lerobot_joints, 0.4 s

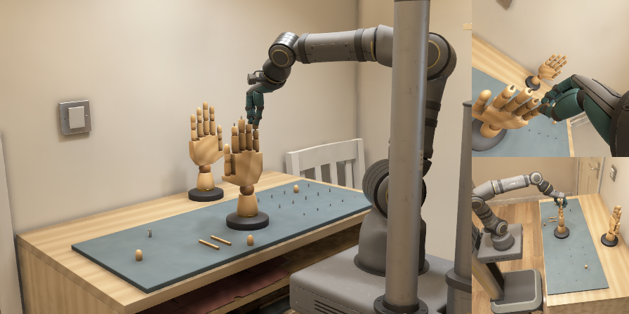R joints -51 -22 -36 110 -41 52 46, 458 -3 276, 13 -1 -99, 95 -30 12, 4, tips 13 30 104, 20 45 105, 6 49 105. Torso joints 513. Base. Camera -518 925 474, 73 -65 -21, -67 -75 -3
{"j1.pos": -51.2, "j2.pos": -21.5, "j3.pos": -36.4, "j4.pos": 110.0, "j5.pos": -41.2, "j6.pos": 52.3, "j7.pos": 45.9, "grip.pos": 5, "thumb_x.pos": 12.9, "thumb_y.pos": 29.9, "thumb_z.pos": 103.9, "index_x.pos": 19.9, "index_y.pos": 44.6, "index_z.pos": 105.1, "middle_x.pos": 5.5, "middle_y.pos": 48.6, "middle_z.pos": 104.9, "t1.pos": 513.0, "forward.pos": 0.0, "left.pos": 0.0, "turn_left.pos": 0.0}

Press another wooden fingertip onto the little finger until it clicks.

{"j1.pos": -51.0, "j2.pos": -21.4, "j3.pos": -36.6, "j4.pos": 110.9, "j5.pos": -41.2, "j6.pos": 51.7, "j7.pos": 46.2, "grip.pos": 0, "thumb_x.pos": 14.9, "thumb_y.pos": 46.8, "thumb_z.pos": 97.7, "index_x.pos": 17.7, "index_y.pos": 36.3, "index_z.pos": 101.7, "middle_x.pos": 4.7, "middle_y.pos": 37.9, "middle_z.pos": 99.4, "t1.pos": 512.4, "forward.pos": 0.0, "left.pos": -0.1, "turn_left.pos": 0.0}
